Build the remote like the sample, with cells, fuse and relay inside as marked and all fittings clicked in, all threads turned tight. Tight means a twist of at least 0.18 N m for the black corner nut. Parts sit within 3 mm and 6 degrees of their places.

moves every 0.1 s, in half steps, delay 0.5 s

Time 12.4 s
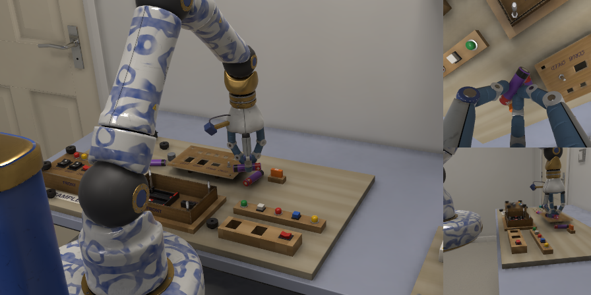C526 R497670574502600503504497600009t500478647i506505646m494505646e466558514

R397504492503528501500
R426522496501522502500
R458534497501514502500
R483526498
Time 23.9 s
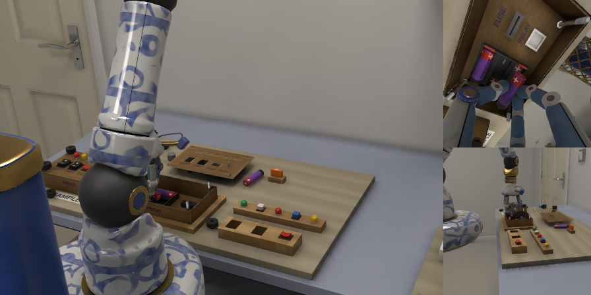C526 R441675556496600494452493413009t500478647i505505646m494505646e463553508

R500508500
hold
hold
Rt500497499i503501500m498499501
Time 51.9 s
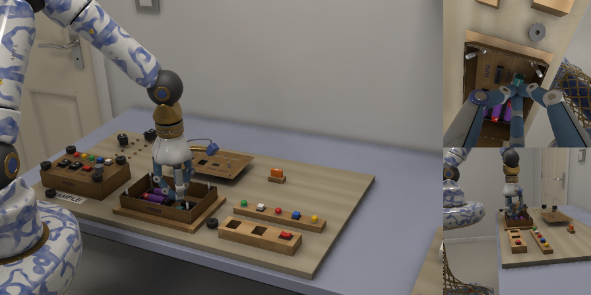C526 R459674549500600500430500429003t500490647i508505647m492505647e400556548

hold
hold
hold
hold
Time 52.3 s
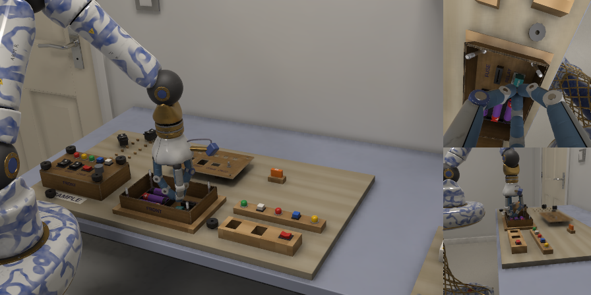C526 R459674549500600500430500429003t500490647i508505647m492505647e400556548

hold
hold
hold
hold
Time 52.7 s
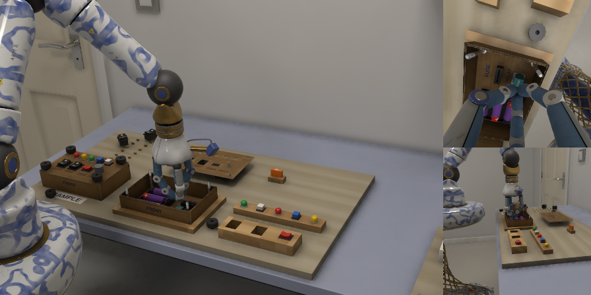C526 R459674549500600500430500429003t500490647i508505647m492505647e400556548

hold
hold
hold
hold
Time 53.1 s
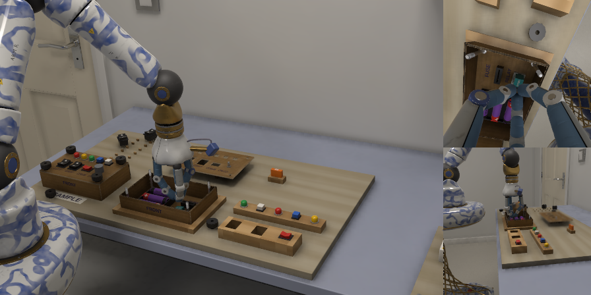C526 R459674549500600500430500429003t500490647i508505647m492505647e400556548

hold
R499518498
R501536497
R502536499
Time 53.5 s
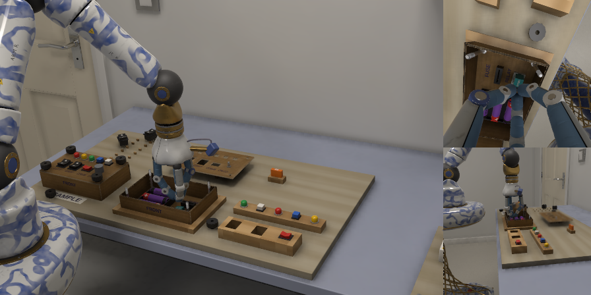C526 R459674549500600500430500429003t500490647i508505647m492505647e400556548

R500526500
R500522500i503501502
R500528500i505502503
R500528500i506502504
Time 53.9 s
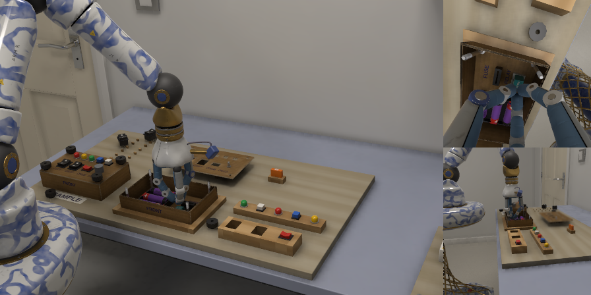C526 R459677549500600500430500429003t500490647i508505647m492505647e400557548

Ri507502505
R503502501500500500500t500502499i502500502m503499499
Rt500506497i497497499m508496496
Rt500511494i491494494m513493492
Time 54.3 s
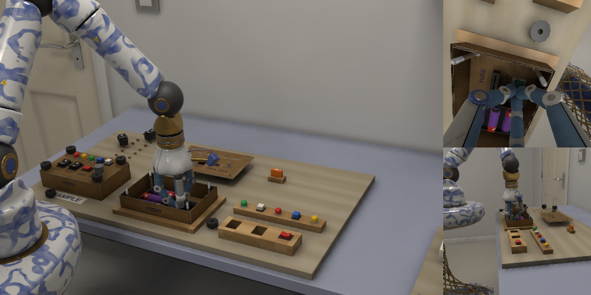C526 R459680549500600501430501429000t500491646i504503644m491505646e403559550

hold
hold
R500500500
hold
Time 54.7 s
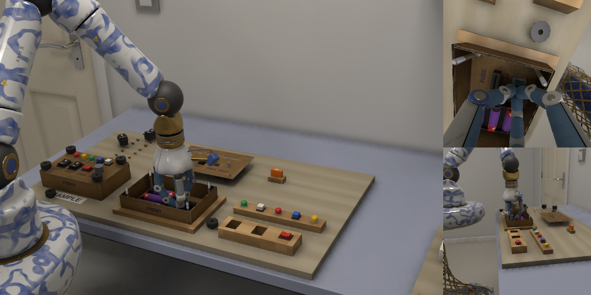C526 R460680549501600501430501429000t500491646i504503644m491505646e403559550

R501498502
R500488500t500507497i494496496m509496495
R500470500t500498499i502501499m501501498
R500454500t500488501i512507502m491506501
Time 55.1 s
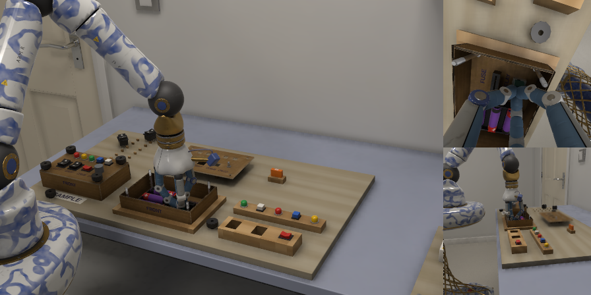C526 R460680549501600501430501429000t500492645i504503644m493503645e403559550

R500446500t500485501i515508503m488508502
R500448500m489507502
R500454500
R500470500
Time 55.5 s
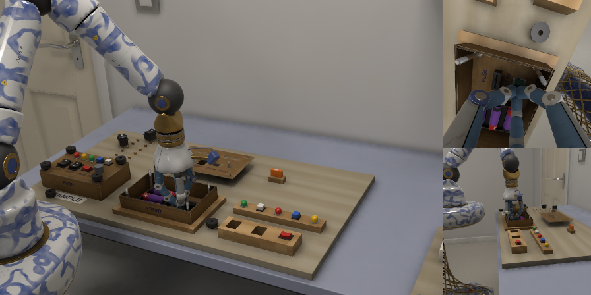C526 R460678549501600501430501429000t500492646i504503644m493503645e402558549

R500488500
hold
hold
hold
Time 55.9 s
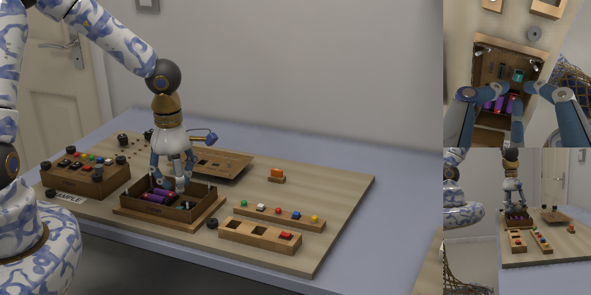C526 R460668549501600501430501429025t500478646i517510646m483510646e397553544

B500496500
B500486498
B500475497
R505500497 B500469496
B500471496
